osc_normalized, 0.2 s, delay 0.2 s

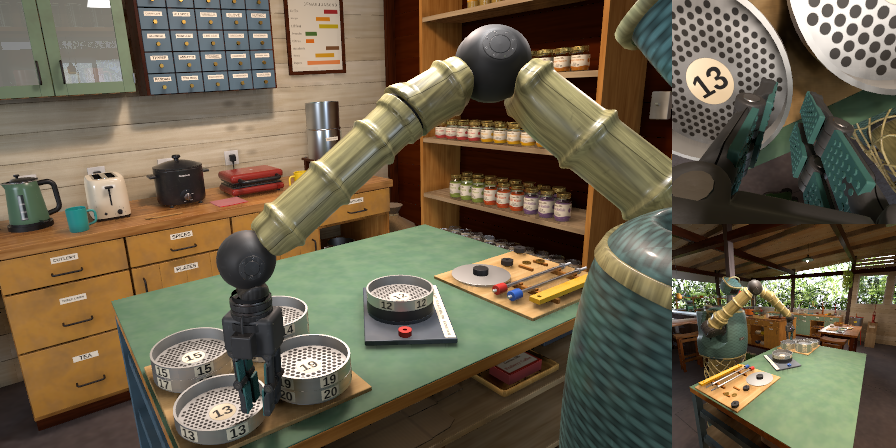R 526 350 56, 0 1 -100, -71 -71 0, 24. Camera -139 583 529, 83 -49 -27, -52 -85 -6

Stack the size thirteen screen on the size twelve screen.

[0.000, -0.001, -0.005, 0.000, 0.000, 0.000, 0.57]
